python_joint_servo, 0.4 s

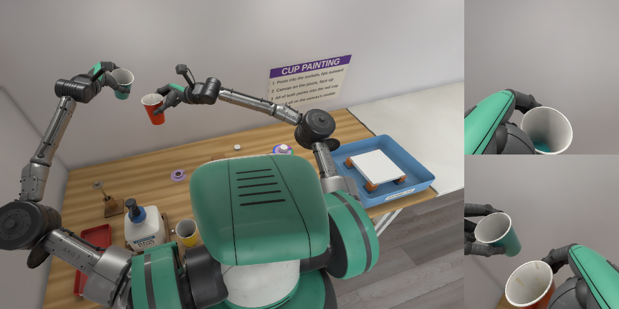R joints 115 18 -83 78 81 -39 91, 628 156 361, 1 87 -50, 100 0 1, 53, tips 15 11 124, 23 80 125, 6 79 125, -10 43 55, -22 42 51. L joints 134 54 -97 80 90 -42 48, 701 243 428, 47 -49 -73, -88 -20 -44, 52, tips 15 -12 124, 24 -79 125, 6 -79 125, -10 -43 56, -22 -42 51. Torso joints 179. Base. Camera -125 97 848, 67 -18 -72, -29 -96 -3
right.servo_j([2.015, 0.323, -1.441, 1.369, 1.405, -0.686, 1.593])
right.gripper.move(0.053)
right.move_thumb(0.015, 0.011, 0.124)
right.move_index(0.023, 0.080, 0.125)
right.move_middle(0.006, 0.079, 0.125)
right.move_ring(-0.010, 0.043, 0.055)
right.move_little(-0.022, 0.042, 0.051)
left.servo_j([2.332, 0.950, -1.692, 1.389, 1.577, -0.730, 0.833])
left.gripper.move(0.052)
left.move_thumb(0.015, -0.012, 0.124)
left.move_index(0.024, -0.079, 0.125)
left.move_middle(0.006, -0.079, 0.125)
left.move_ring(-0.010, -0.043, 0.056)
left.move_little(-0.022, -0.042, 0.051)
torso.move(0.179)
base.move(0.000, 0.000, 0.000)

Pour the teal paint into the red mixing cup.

right.servo_j([2.016, 0.322, -1.439, 1.367, 1.408, -0.687, 1.590])
right.gripper.move(0.038)
right.move_thumb(0.016, 0.020, 0.123)
right.move_index(0.023, 0.076, 0.125)
right.move_middle(0.006, 0.074, 0.125)
right.move_ring(-0.011, 0.044, 0.055)
right.move_little(-0.021, 0.042, 0.051)
left.servo_j([2.405, 1.004, -1.731, 1.634, 1.227, -0.681, 1.021])
left.gripper.move(0.037)
left.move_thumb(0.015, -0.020, 0.124)
left.move_index(0.024, -0.076, 0.125)
left.move_middle(0.006, -0.075, 0.124)
left.move_ring(-0.011, -0.043, 0.056)
left.move_little(-0.021, -0.041, 0.051)
